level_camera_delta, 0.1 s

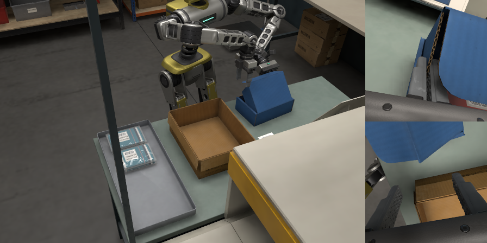R 288 981 1409, -2 99 -10, 43 -8 -90, 70. L 496 1078 1538, 48 35 -81, -85 -3 -52, 2. Base. Camera 1200, 0 66 75, 100 0 0

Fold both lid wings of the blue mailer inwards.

R527506521519494503501 L500501500500500500501 B500500500
